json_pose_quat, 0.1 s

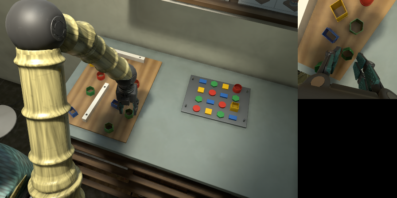R 588 -207 70, 1 0 -100, 21 -98 0, 48. Base. Camera -14 -488 1091, 54 17 -82, 31 -95 1
{"arm": {"position": [0.588, -0.207, 0.070], "rotation": [0.001, 0.994, 0.105, 0.003], "gripper": 0.048}, "base": [0.000, 0.000, 0.000]}

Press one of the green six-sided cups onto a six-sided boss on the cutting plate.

{"arm": {"position": [0.588, -0.209, 0.053], "rotation": [-0.001, 0.995, 0.095, 0.003]}}
